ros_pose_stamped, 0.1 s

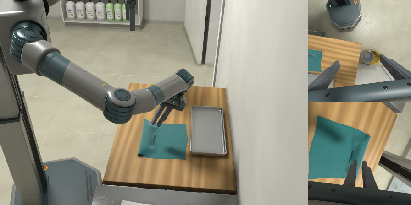R 554 -313 115, -41 11 -91, -90 12 42, 16. L 525 178 380, 0 0 -100, 0 100 0, 128. Camera 300 -1479 1128, 16 78 -60, 98 -21 0
right_pose: {position: {x: 0.5543, y: -0.3129, z: 0.1153}, orientation: {x: 0.640, y: -0.738, z: -0.180, w: 0.120}}
right_gripper: {position: 0.0159}
left_pose: {position: {x: 0.5250, y: 0.1782, z: 0.3800}, orientation: {x: 0.000, y: -1.000, z: 0.000, w: 0.002}}
left_gripper: {position: 0.1280}

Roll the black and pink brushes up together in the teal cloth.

right_pose: {position: {x: 0.5457, y: -0.3079, z: 0.1091}, orientation: {x: 0.735, y: -0.674, z: -0.064, w: 0.038}}
left_pose: {position: {x: 0.5244, y: 0.1781, z: 0.3804}, orientation: {x: 0.000, y: -1.000, z: -0.001, w: 0.001}}
